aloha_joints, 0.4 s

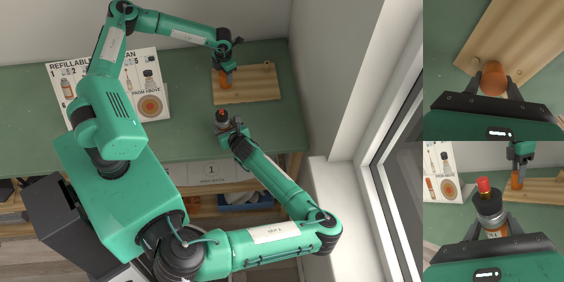R joints 68 18 -102 104 -145 15 -148, 468 192 92, 11 90 -42, 99 -13 -1, 57. L joints 95 54 -119 87 -86 65 -149, 621 408 58, 0 0 -100, 0 -100 0, 54. Torso joints 714. Base. Camera 68 -533 1327, 22 48 -85, 84 -54 -8
[1.653, 0.944, -2.079, 1.521, -1.499, 1.130, -2.592, 0.49, 1.190, 0.318, -1.776, 1.818, -2.526, 0.263, -2.578, 0.51, 0.714, 0.000, 0.000, 0.000]

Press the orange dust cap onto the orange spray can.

[1.728, 0.968, -2.074, 1.568, -1.479, 1.196, -2.580, 0.40, 1.186, 0.318, -1.777, 1.815, -2.528, 0.261, -2.579, 0.43, 0.716, 0.000, 0.000, 0.000]
